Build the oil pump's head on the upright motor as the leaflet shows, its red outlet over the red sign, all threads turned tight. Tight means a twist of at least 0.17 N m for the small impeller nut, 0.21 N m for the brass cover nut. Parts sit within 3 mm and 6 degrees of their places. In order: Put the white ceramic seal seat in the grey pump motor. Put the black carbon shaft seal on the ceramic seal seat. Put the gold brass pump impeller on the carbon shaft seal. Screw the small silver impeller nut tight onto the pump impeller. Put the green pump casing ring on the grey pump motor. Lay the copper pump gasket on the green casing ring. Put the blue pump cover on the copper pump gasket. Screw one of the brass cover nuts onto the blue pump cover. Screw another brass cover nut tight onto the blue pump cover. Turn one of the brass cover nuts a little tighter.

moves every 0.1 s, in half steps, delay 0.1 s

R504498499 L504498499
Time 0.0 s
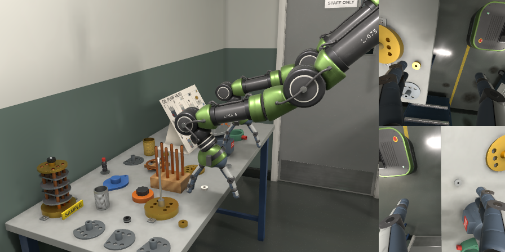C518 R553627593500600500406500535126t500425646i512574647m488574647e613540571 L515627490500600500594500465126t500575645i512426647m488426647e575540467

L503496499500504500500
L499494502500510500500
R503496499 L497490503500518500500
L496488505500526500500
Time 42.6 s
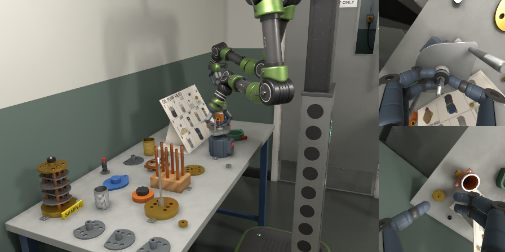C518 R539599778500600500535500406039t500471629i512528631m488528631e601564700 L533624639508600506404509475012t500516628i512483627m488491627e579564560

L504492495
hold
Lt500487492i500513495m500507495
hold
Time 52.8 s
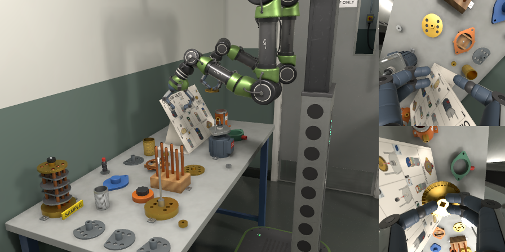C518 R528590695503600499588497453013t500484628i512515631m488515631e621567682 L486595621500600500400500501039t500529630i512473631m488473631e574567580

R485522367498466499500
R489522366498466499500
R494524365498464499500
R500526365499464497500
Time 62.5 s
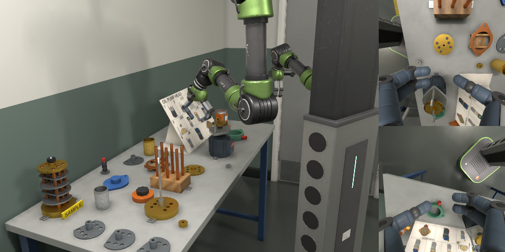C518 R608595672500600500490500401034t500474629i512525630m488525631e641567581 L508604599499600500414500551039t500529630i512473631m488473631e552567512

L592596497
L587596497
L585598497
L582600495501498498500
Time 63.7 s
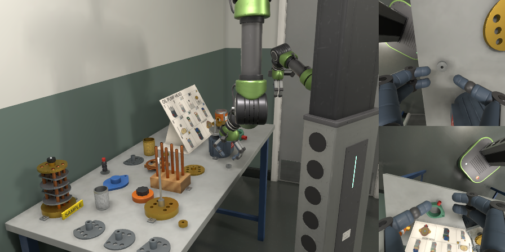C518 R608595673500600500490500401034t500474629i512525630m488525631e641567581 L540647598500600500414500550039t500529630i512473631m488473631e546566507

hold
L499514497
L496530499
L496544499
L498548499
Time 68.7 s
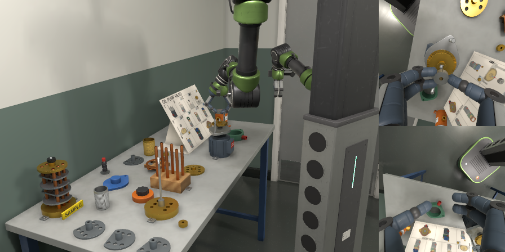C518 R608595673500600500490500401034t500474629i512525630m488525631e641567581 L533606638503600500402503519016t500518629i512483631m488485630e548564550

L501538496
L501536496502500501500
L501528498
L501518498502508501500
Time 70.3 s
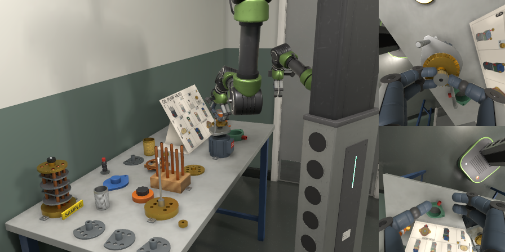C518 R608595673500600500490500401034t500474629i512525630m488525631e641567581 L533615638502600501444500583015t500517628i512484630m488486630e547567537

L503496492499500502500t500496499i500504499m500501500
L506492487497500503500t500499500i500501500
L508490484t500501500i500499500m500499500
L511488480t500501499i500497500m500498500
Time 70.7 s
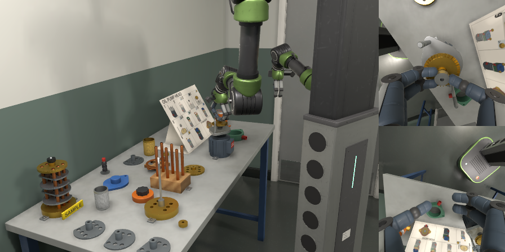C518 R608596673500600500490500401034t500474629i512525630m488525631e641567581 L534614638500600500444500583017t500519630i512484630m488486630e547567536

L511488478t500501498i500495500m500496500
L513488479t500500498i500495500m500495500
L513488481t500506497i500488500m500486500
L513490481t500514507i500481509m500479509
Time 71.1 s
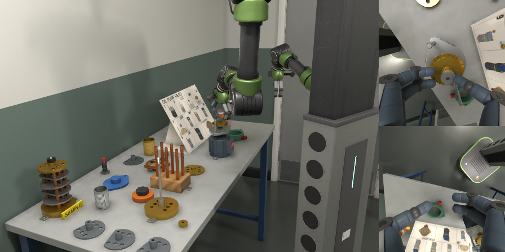C518 R608596673500600500490500401034t500474629i512525630m488525631e641567581 L535613635500600500445500583032t500530632i512479630m488482630e548567535

L511494478t500520515i500480515m500478516
L514498482t500523515i500484512m500483513
L529500489500496500500t500515509i500490507m500490507
L545498492500492500500t500502502i500493503m500493503
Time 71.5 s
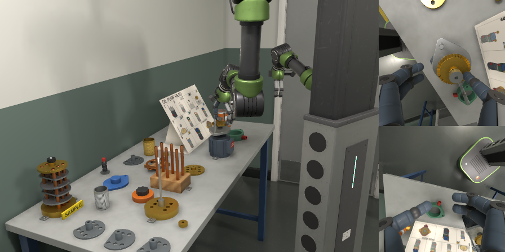C518 R608595672500600500490500401034t500474629i512525630m488525631e641567581 L537612632500600500444500583080t500554646i512457644m488457645e548567532

L546498481500488500500t500495499
L537498466500486500500
L512500456500486500500t500494499m500499500
L487500451500486500500t500492500
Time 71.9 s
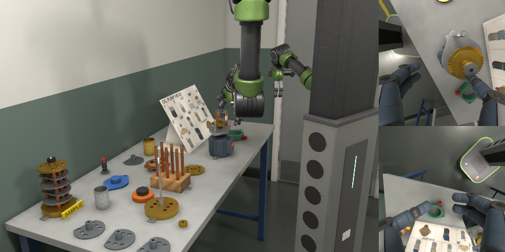C518 R608596673500600499490499401034t500474629i512525630m488525631e641567581 L545611630500600500439500579089t500557645i512451647m488451647e548567530

L461500464500484500500t500490500
L440500483499480502500t500494500
L448502517500478500500
L472502546500482500500t500509500
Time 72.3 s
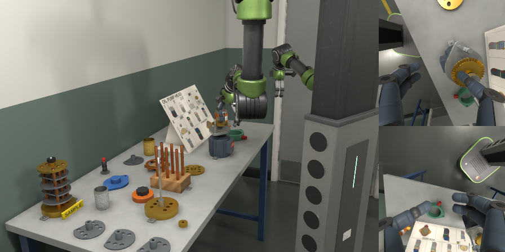C518 R609595672499600500490500400034t500474629i512525630m488525631e641567581 L540611625500600501434499575071t500539645i512451647m488451647e548567526

L507500557500484500500t500511500
L538500552500486500500t500512500
L558498528500488500500t500508500
L559498492500488500500
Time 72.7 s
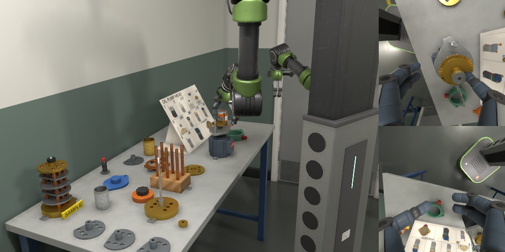C518 R607596673500600500490500401034t500474629i512525630m488525631e641567581 L540612633500600501426500567085t500553645i512451647m488451647e548567534

L535496463500488500500t500501500
L506496451500486500500t500498500
L474498458498486499500t500496500
L449500469497482501500t500496500
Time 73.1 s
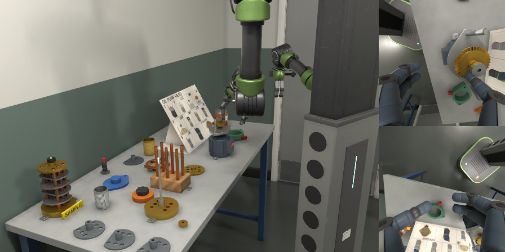C518 R609596673499600500490499401034t500474629i512525630m488525631e641567581 L548611630501600501423500564083t500551645i512451647m488451647e549567533

L444502498500480500500
L454502531500482500500t500509500
L482500555500484500500t500511500
L512500561500486500500t500510500
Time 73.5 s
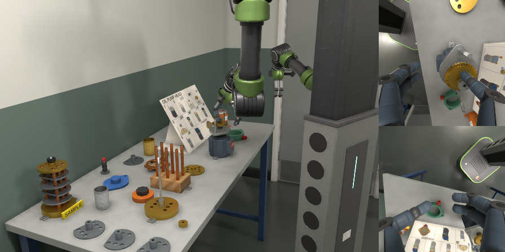C518 R608595672500600500490500400034t500474629i512525630m488525631e641567581 L540612628500600500416500555079t500547645i512451647m488451647e549567533

L540498545500488500500t500506500
L552498515500488500500t500501500
L546496481500488500500t500497500
L528496461502486501500t500496500
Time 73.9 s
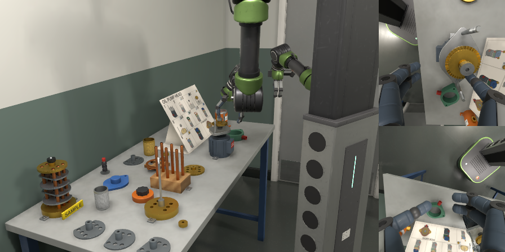C518 R608596673500600499490499401034t500474629i512525630m488525631e641567581 L546612636500600500412500548087t500555645i512451647m488451647e550566542

L499500453500486500500t500495500
L471502455498484499500t500495500
L450502473498482499500
L446502503500482500500
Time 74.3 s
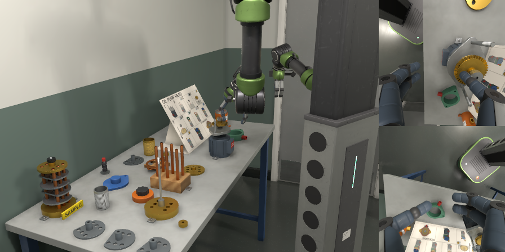C518 R609595673499600500490500401034t500474629i512525630m488525631e641567581 L547611630500600500409500542075t500543645i512451647m488451647e550566538

L461500536500484500500t500509500
L483500558500486500500t500512500
L514498559500488500500t500511500
L539498547500488500500t500505500
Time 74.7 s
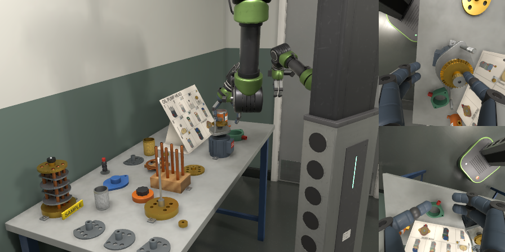C518 R608595672500600500490500400034t500474629i512525630m488525631e641567581 L541612634500600500405500532084t500552645i512451647m488451647e550566542

L551498512500488500500t500501500
L546496481500488500500t500499500
L522496459502488501500t500496500
L495498450500486500500t500494500
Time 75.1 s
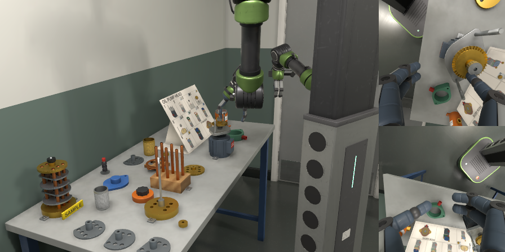C518 R609596673500600499490499401034t500474629i512525630m488525631e641567581 L549611638500600501403500526088t500556645i512451647m488451647e552564548

L467502453498482499500t500495500
L449502475498482499500t500502500
L446502510500482500500t500507500
L455502536500484500500t500511500
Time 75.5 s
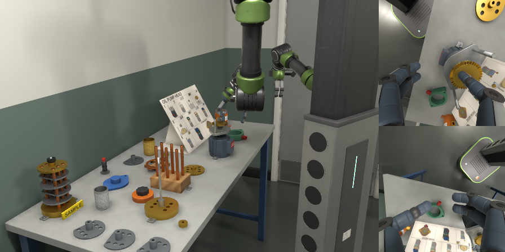C518 R609595672500600500490500401034t500474629i512525630m488525631e641567581 L546611631500600500402500518072t500540645i512451647m488451647e551565543

L471500543t500514500
Lt500511499
hold
Lt500499500
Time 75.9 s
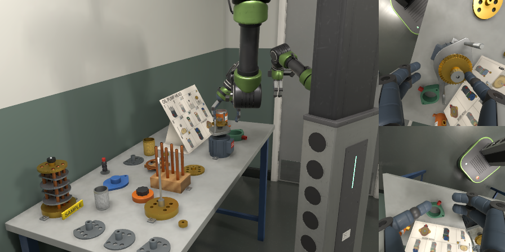C518 R608596673500600500490499401034t500474629i512525630m488525631e641567581 L541612637500600500401500512086t500554645i512451647m488451647e550564549

Lt500496501
hold
Lt500497500
L496500499
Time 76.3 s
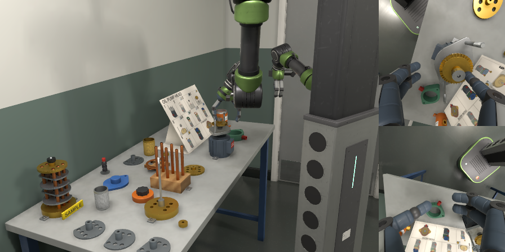C518 R609595672500600500490500401034t500474629i512525630m488525631e641567581 L541611637500600500401500512084t500552646i512451647m488451647e550564549

L496500499
L497500497t500499500
hold
hold
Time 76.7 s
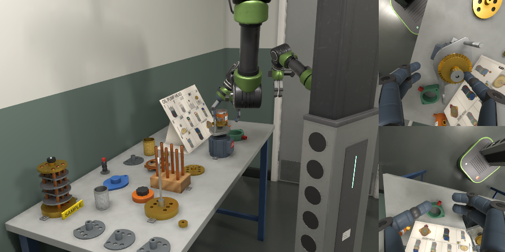C518 R608596673500600500490500401034t500474629i512525630m488525631e641567581 L540612637500600500401500512082t500550645i512451647m488451647e550564549

hold
hold
L514498515500496500500
L529498528500490500500
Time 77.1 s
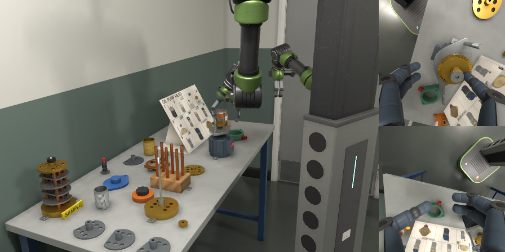C518 R608595672500600500490500401034t500474629i512525630m488525631e641567581 L541612637500600500401500512082t500550645i512451647m488451647e550564549

L543498523500488500500
L550498502500486500500
L540500473500486500500
L522500452500486500500t500492501
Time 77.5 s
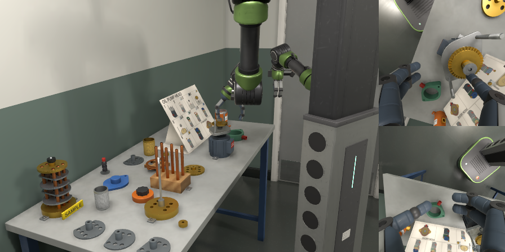C518 R608596673500600499490499401034t500474629i512525630m488525631e641567581 L547611641500600501400500505090t500558645i512451647m488451647e552562554

L492500442498484499500t500489501
L464502442496480499500t500490501
L448504460494474500500t500496500
L443504500498476499500t500510500
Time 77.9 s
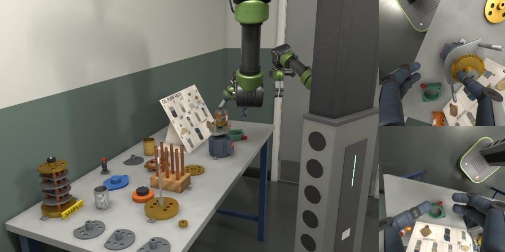C518 R609596673499600499490499401034t500474629i512525630m488525631e642567581 L547611636500600501400500500066t500534645i512451647m488451647e552564550

L449504527t500517500
L457506541t500522500
L469504538t500527500
Lt500526499
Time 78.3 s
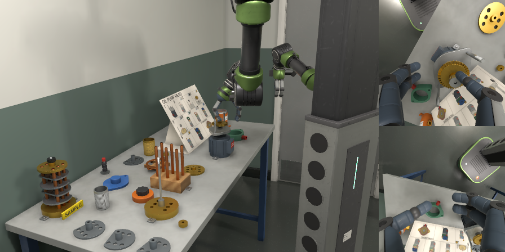C518 R609595671499600500490500400034t500474629i512525630m488525631e641567581 L540611636500600501400500490076t500544645i512451647m488451647e551563553

Lt500506500
Lt500496501
Lt500492501
L501496490502498501500t500495501i500504500m500504500
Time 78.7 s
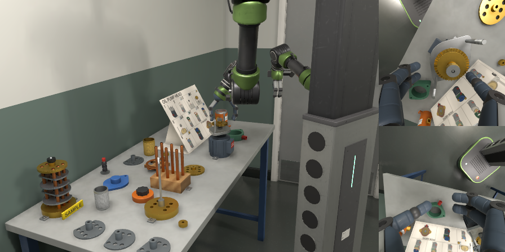C518 R608596674500600499490499401034t500474629i512525630m488525631e641567581 L538612640500600500400500492086t500554645i512451647m488451647e550562555

L495498496500494500500t500495500i500505500m500505500
L487500502500488500500t500495500i500505499m500505499
L479500499500484500500i500505497m500505497
L475500492500484500500t500495498i500506493m500505494
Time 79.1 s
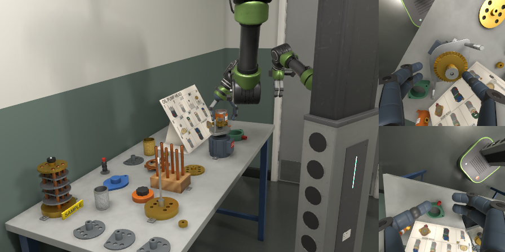C518 R608595672500600500490500401034t500474629i512525630m488525631e641567581 L537611639500600500401500487075t500548646i512456646m488456646e550562555

L474500483500484500500t500495496i500505493m500505493
L475502481500482500500t500494493i500504493m500504493
L482506486500482500500t500495493i500504493m500504493
L492510493500484500500t500495493i500504493m500504493
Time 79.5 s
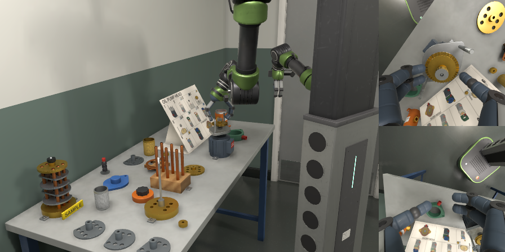C518 R608595673500600500490500401034t500474629i512525630m488525631e641567581 L533612638500600500403500477061t500541640i512463638m488463638e549562555

L497512497t500495493i500505494m500505494
L500514500500494500500t500495493i500505496m500505496
L500512500t500495494i500505498m500505498
L501510498t500495497i500505500
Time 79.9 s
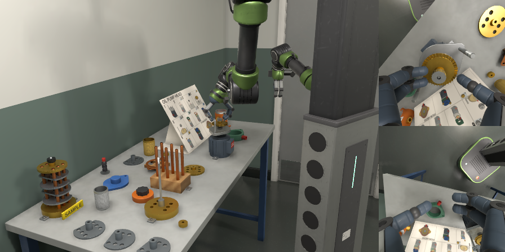C518 R608596673500600500490500401034t500474629i512525630m488525631e641567581 L532614638500600500404500471048t500534632i512469631m488469631e548562556

Lt500495499i500505500m500505500
Lt500495500i500505500m500505500
Lt500495500i500505500m500505500
Lt500495500i500505500m500505500
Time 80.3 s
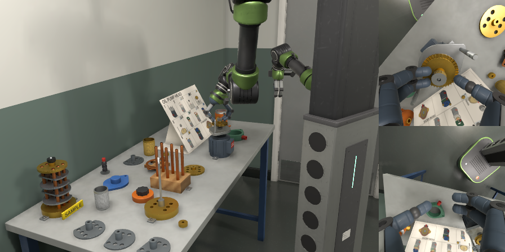C518 R608595672500600500490500401034t500474629i512525630m488525631e641567581 L532615637500600500404500470037t500528630i512475630m488474631e548562556

Lt500495500i500505500m500505500
Lt500495500i500505500m500505500
Lt500495500i500505500m500505500
Lt500495500i500500501m500505500
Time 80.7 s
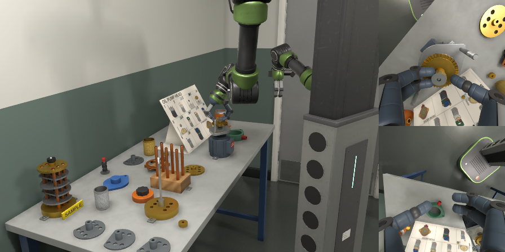C518 R608595673500600500490500401034t500474629i512525630m488525631e641567581 L532615638500600500404500470025t500522630i512480631m488480631e548562556

Lt500495500i500499500m500499500
Lt500495500m500499500
Lt500495500
Lt500495500
Lt500499500i500501500
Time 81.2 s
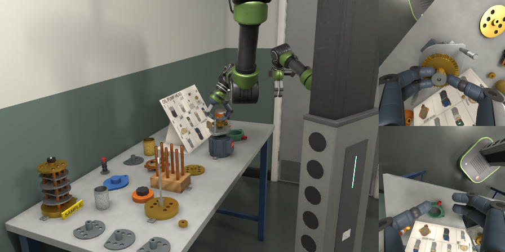C518 R608595673500600500490500401034t500474629i512525630m488525631e641567581 L532615637500600500404500470018t500515630i512480631m488480631e548562556

Lt500492495i500508497m500508497
Lt500485488i500514493m500515493
Lt500480483i500518490m500519490
Lm500517491
Li500517491m500517491
Lt500481487
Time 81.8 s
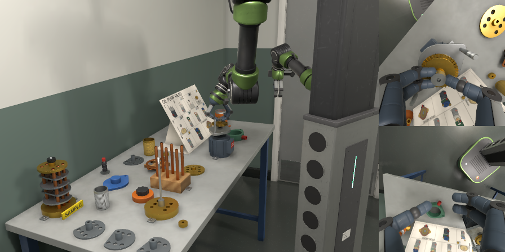C518 R608595673500600500490500401034t500474629i512525630m488525631e641567581 L532616637500600500405500470012t500512627i512482629m488483630e548562556

hold
L503494499
hold
L503494499
hold
L503494499
hold
L503494499500504500500
L503494499500516500500
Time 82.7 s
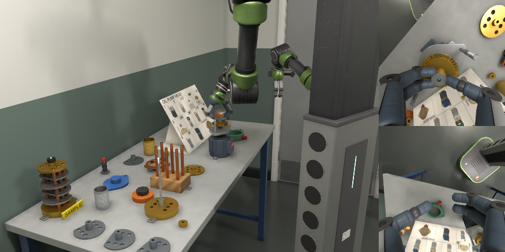C518 R608595673500600500490500401034t500474629i512525630m488525631e641567581 L532615638500600500405500470012t500513628i512483629m488484630e548562556

L503494499500526500500
L503494499500534500500
L503494499501536503500
L503494499501538503500
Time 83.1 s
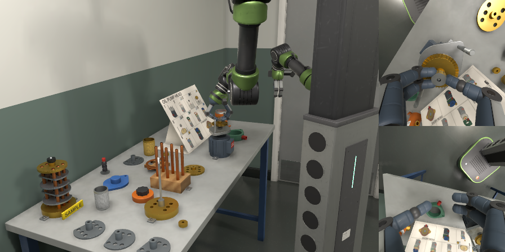C518 R608595673500600500490500401034t500474629i512525630m488525631e641567581 L532615638501600500401501485012t500513628i512483630m488484630e548562554

L503494499502538501500
L503494499500536500500
L503494497500536500500
L503494497500536500500
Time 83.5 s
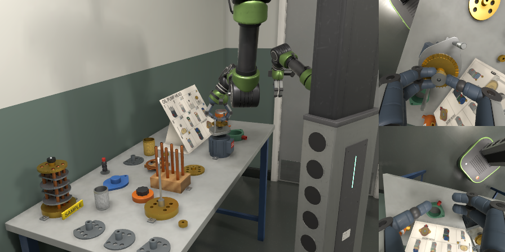C518 R608595673500600500490500401034t500474629i512525630m488525631e641567581 L532615638500600500400500506012t500513628i512483630m488484630e548563551

L503494497502538501500
L503494497502538501500
L503494497502538501500
L501494496499538502500
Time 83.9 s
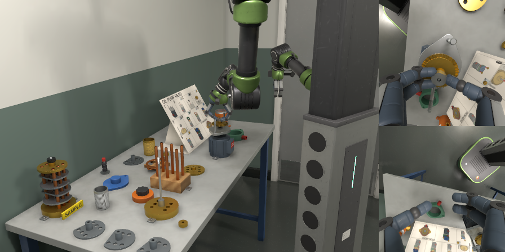C518 R608595673500600500490500401034t500474629i512525630m488525631e641567581 L532615638501600500404500527012t500513628i512483630m488484630e548564547

L501494496499536502500
L502494494500528500500
L502494494502520501500
L502494494502516501500
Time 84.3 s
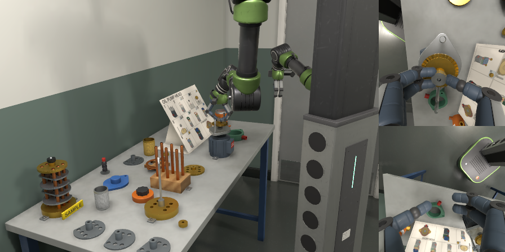C518 R608596673500600500490500401034t500474629i512525630m488525631e641567581 L532615638500600500410500544013t500513628i512483630m488484630e548565544

L502494494500516500500
L502494494500516500500
L502494494500516500500
L501498496500498500500
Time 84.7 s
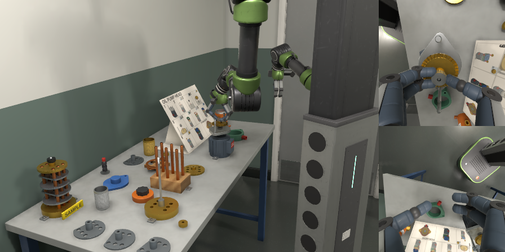C518 R608596673500600500490500401034t500474629i512525630m488525631e641567581 L532615639500600500414500551013t500513628i512482630m488484630e548565543

hold
hold
hold
hold
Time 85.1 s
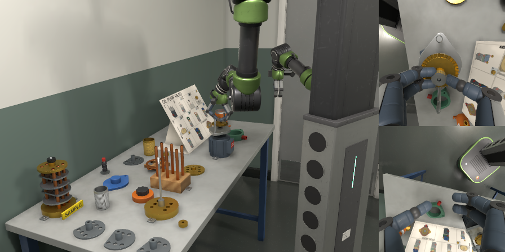C518 R608595673500600500490500401034t500474629i512525630m488525631e641567581 L532615638500600500412500548013t500513628i512483630m488484630e548565543

R489498503500498500500t500496501i500503501m500504500 L502496494t500483488i500514493m500512494
R476498509t500488508i500512508m500512507 L502494494t500493496i500506498m500505498
R464508513500496500500t500483516i500519516m500519516 L504492493t500501500i500499500m500499500
R456518517500494500500t500479514i500524514m500524514 L504488493t500502500i500498500m500498500
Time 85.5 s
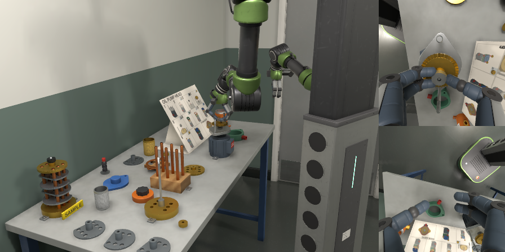C518 R606596674500600500491499400049t500466634i512532636m488533635e641567582 L532615638500600500413500548014t500514629i512482631m488484631e548565543

R455528517500492500500t500475508i500522507m500521507 L504476493t500502499i500497499m500497499
R454530519502492501500t500475503i500524502m500524502 L498462493t500502499i500496500m500497499
R456534517502492501500t500481500i500518500 L480450485500498500500t500511499i500490500m500490499
R456534519502492501500i500511500 L456446475500492500500t500511500i500493500m500492500
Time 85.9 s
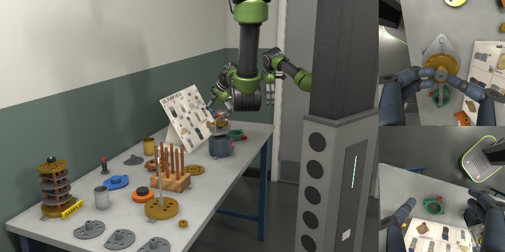C518 R598601677500600499495499400109t500436646i512563647m488563647e638567587 L533611638500600500413500549021t500518629i512479630m488480630e548565543

R456536519500490500500 L425458460500486500500i500496500
R456536519500490500500t500498500m500501500 L399474448500480500500t500503501m500498501
R456536517500490500500 L385492439500478500500
R457534515502490501500 L382500436499476502500
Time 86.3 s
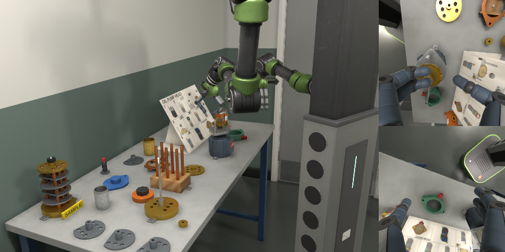C518 R590607681500600499501499400123t500429645i512570647m488569647e636567591 L519604631501600500409501541038t500528629i512473630m488473630e546566540

R457534515501490503500 L382508436499474502500
R459536516501490503500 L385510439499476502500
R460538518500490500500 L396512445499478502500
R458538518500490500500 L411510452499484502500
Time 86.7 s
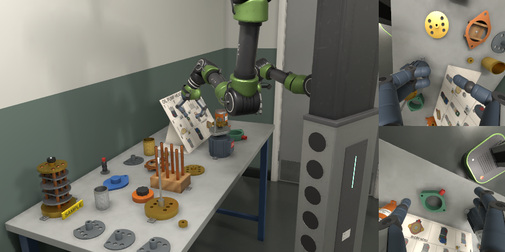C518 R582614684500600500507500400123t500429646i512570647m488570647e633567595 L498605620501600500404501527038t500528630i512473630m488473631e544567536

R458538518500490500500 L432508463499488502500
R458536518502490501500 L452506472
R460538518502490501500 L476502484
R461538517501490503500 L490500492
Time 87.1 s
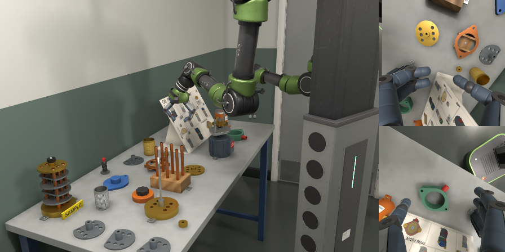C518 R575621688500600500513500401123t500429646i512570647m488570647e628566600 L486607614500600500402500520038t500528630i512473630m488473631e542567535

R461538517499490502500
R461540517500492500500
R461540517500492500500 L503498499
R463542515502492501500
